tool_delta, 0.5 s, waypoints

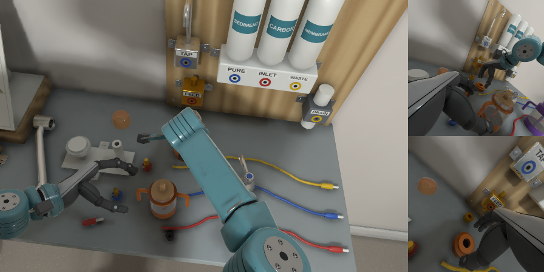R 9 678 453, 1 100 0, 17 -1 99, 70, tips 15 4 124, 21 89 125, 4 90 125. L -115 649 303, 90 42 -7, -8 0 -100, 76, tips 15 -1 125, 21 -92 126, 4 -93 126. Base. Camera 731, 7 82 57, 100 -8 0

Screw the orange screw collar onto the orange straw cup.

R499501527500500500501t500500500m500499500 L500500500500500500501t500500500i500500500m500500500 B500500500
